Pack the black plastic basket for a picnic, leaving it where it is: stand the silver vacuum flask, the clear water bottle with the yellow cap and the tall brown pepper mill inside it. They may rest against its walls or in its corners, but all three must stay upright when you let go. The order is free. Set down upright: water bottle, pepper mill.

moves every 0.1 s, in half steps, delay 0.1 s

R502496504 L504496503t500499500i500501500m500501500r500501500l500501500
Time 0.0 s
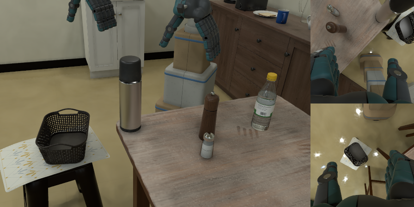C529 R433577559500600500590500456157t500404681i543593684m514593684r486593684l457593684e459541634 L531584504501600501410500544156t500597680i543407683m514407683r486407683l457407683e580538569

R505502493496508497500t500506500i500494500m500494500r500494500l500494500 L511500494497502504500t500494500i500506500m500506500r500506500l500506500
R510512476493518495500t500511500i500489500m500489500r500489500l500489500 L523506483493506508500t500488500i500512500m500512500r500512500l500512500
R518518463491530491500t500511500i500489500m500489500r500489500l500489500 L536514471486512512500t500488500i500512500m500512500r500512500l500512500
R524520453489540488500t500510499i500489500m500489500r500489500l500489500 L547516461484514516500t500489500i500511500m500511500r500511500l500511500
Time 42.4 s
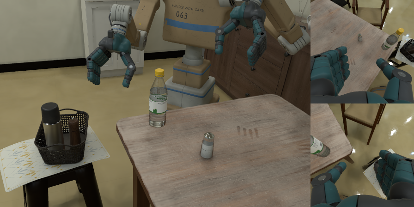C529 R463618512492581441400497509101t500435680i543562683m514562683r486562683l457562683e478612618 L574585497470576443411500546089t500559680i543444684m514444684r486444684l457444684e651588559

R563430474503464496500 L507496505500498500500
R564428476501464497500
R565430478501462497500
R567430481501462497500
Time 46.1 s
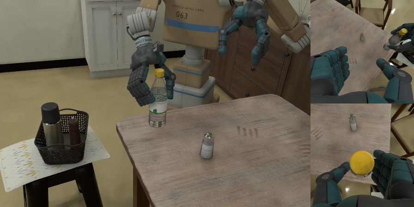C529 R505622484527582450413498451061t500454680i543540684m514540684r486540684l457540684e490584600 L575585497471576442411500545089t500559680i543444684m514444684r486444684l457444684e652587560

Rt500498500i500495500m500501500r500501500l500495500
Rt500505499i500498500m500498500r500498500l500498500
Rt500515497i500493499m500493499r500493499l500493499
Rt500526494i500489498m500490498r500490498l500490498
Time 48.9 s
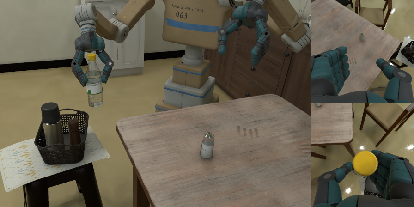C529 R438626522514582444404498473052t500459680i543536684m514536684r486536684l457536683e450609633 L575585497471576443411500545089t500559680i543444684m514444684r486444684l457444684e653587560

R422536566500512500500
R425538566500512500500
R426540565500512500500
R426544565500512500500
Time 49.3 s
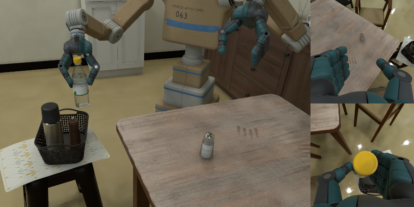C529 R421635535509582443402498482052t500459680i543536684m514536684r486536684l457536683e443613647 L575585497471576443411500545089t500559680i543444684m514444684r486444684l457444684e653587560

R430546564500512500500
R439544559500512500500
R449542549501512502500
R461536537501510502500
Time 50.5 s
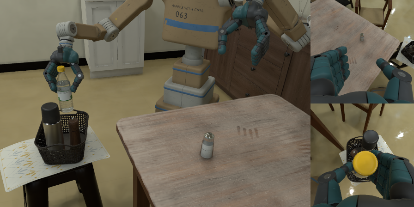C529 R402652552502582443400498495052t500459680i543536684m514536684r486536684l457536683e438616663 L575585497471576442411500545089t500559680i543444684m514444684r486444684l457444684e653587560

R490534490
R488554486501500502500
R486562483501500502500
R489570483
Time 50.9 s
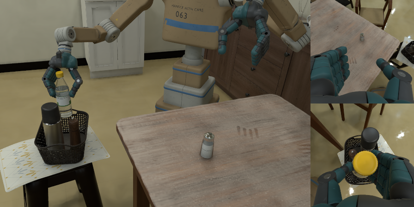C529 R399661549502582443400498494052t500459680i543536684m514536684r486536684l457536683e440617657 L575585497471576442411500545089t500559680i543444684m514444684r486444684l457444684e653587560

R489576488
R495582496
R498578501
R503570505
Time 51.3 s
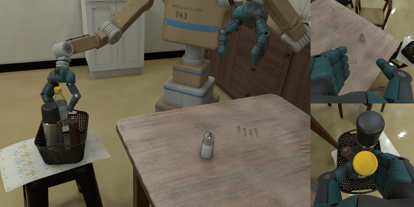C529 R397679546502582443400499494052t500459680i543536684m514536684r486536684l457536683e444617651 L575585497471576442411500545089t500559680i543444684m514444684r486444684l457444684e653587560

R501558506
R502542504
R502530504
R502512504
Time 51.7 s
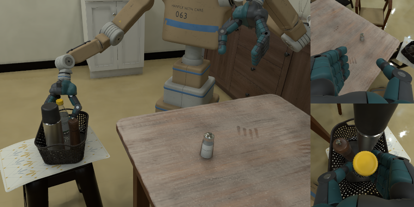C529 R397692546502582443400498494052t500459680i543536684m514536684r486536684l457536683e446617648 L575585497471576442411500545089t500559680i543444684m514444684r486444684l457444684e653587560

R503500505
hold
hold
hold
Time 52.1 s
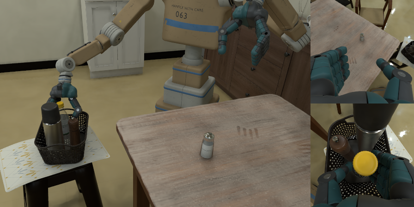C529 R397693546502582443400498494052t500459680i543536684m514536684r486536684l457536683e446617648 L575585497471576442411500545089t500559680i543444684m514444684r486444684l457444684e653587560

R502496504
hold
R505496504
R505496504
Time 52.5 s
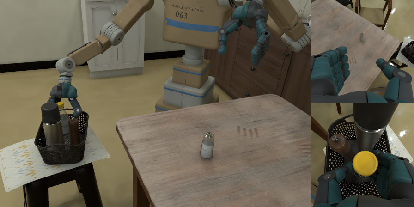C529 R397694546502582443400498494052t500459680i543536684m514536684r486536684l457536683e446617647 L575585497471576442411500545089t500559680i543444684m514444684r486444684l457444684e653587560

R503498505
R502498504
R502498504
R502498504
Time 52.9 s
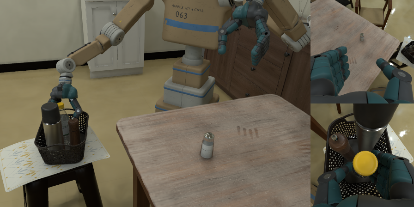C529 R397695546502582443400498494052t500459680i543536684m514536684r486536684l457536683e446617647 L575585497471576442411500545089t500559680i543444684m514444684r486444684l457444684e653587560

R503500505
R503492505
R503492505
hold
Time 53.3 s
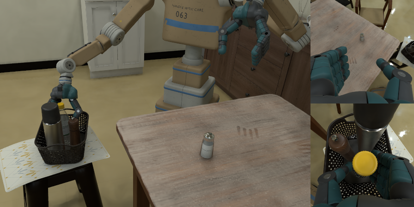C529 R397695546501582443400498494052t500459680i543536683m514536684r486536684l457536683e446617647 L575585497471576442411500545089t500559680i543444684m514444684r486444684l457444684e653587560

hold
hold
L502496504
hold
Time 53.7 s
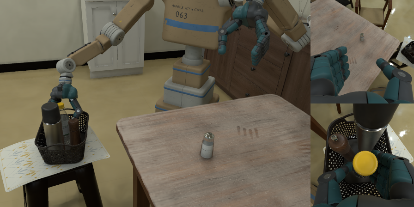C529 R397695546502582443400498494052t500459680i543536683m514536684r486536684l457536683e446617647 L575585497471576442411500545089t500559680i543444684m514444684r486444684l457444684e653587560

hold
hold
R502492504
hold
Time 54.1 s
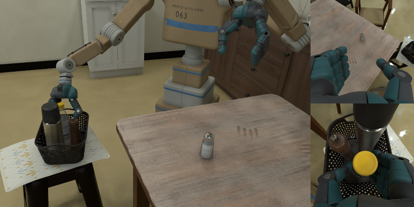C529 R397695546502582443400498494052t500459680i543536683m514536684r486536684l457536683e446617647 L575585497471576442411500545089t500559680i543444684m514444684r486444684l457444684e653587560

hold
hold
hold
hold
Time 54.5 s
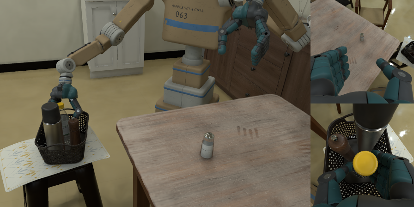C529 R397695546502582443400498494052t500459680i543536684m514536684r486536684l457536683e446617647 L575585497471576442411500545089t500559680i543444684m514444684r486444684l457444684e653587560

hold
Rt500514498i500493499m500492499r500492499l500493499
Rt500501500i500499500m500499500r500499500l500499500
Rt500499500i500501500m500501500r500501500l500501500
Rt500499500i500502500m500502500r500502500l500502500
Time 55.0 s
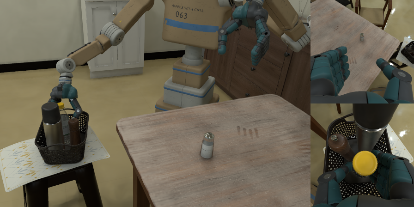C529 R397695546502582443400498494055t500457680i543537684m514537684r486537684l457537684e446617647 L575585497471576442411500545089t500559680i543444684m514444684r486444684l457444684e653587560

Rt500499500i500502500m500502500r500502500l500502500
Rt500499500i500502500m500502500r500502500l500502500
Rt500493500i500508500m500510500r500510500l500508500
Rt500486499i500514499m500516499r500517499l500514499
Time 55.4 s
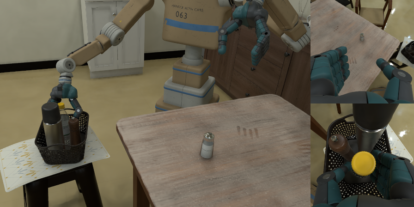C529 R397694546502582443400498494060t500454680i543540684m514540684r486540684l457540684e446617647 L575585497471576442411500545089t500559680i543444684m514444684r486444684l457444684e653587560

Rt500481500i500516500m500517500r500518500l500516500
Rt500488500m500511500r500511500
Rt500494500
R504496503t500499500
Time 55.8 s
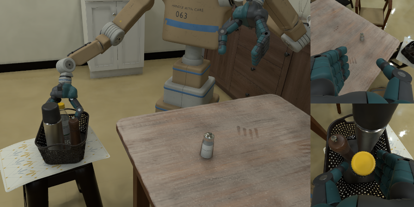C529 R397694546502582443400498494090t500440680i543556684m514556684r486556684l457556684e446617647 L575585497471576442411500545089t500559680i543444684m514444684r486444684l457444684e653587560

hold
hold
hold
R503476505
R502454508
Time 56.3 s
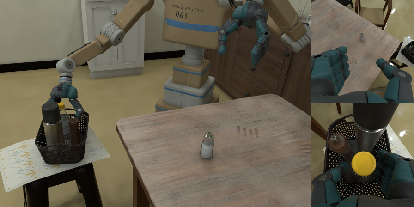C529 R398693546502582443400498495091t500440680i543556684m514556684r486556684l457556684e446618648 L575585497471576442411500545089t500559680i543444684m514444684r486444684l457444684e653587560

R501430513
R500416521
R499406528
R499404535
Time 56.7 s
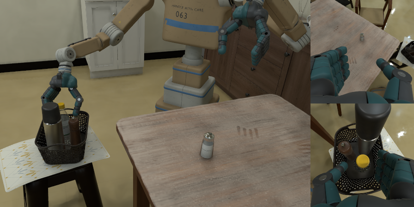C529 R398674551501582443400497495091t500440680i543556684m514556684r486556684l457556684e443620658 L575585497471576442411500545089t500559680i543444684m514444684r486444684l457444684e653587560

R498402538
R500404537
R499412532
R500420525
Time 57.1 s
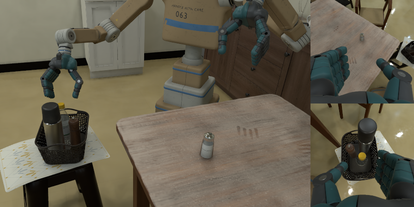C529 R397657558500582443400497495091t500440680i543556684m514556684r486556684l457556684e437617668 L575585497471576442411500545089t500559680i543444684m514444684r486444684l457444684e653587560

R499434519
R499450514
R500470509
hold
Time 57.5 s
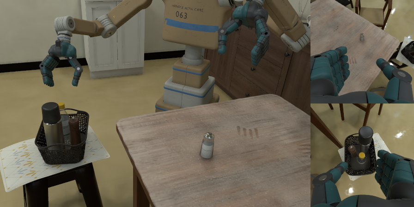C529 R397647561501582443400498495091t500440680i543556684m514556684r486556684l457556684e433613671 L575585497471576442411500545089t500559680i543444684m514444684r486444684l457444684e652587560

hold
hold
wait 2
R498498501
hold
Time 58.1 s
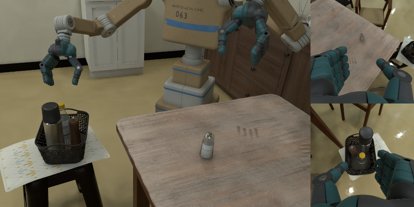C529 R397647560501582443400498494091t500440680i543556684m514556684r486556684l457556684e433613670 L575585497471576442411500545089t500559680i543444684m514444684r486444684l457444684e652587560

hold
hold
hold
hold
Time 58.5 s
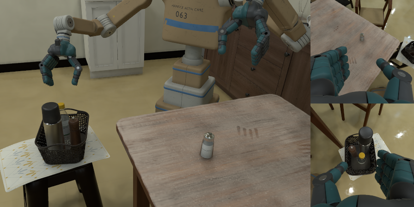C529 R397647560502582443400498494091t500440680i543556684m514556684r486556684l457556684e433613670 L575585497471576442411500545089t500559680i543444684m514444684r486444684l457444684e652587560

hold
hold
hold
hold
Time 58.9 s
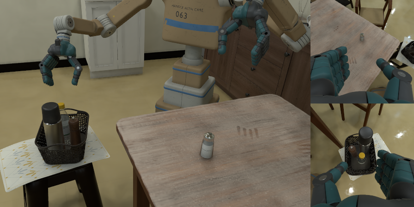C529 R397647560501582443400498494091t500440680i543556684m514556684r486556684l457556684e433613670 L575585497471576442411500545089t500559680i543444684m514444684r486444684l457444684e652587560

hold
hold
hold
hold
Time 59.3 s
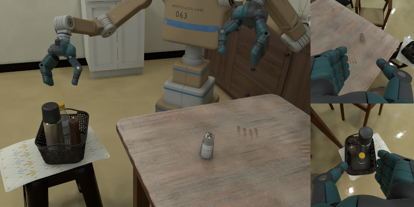C529 R397647560501582443400498494091t500440680i543556684m514556684r486556684l457556684e433613670 L575585497471576442411500545089t500559680i543444684m514444684r486444684l457444684e652587560

done
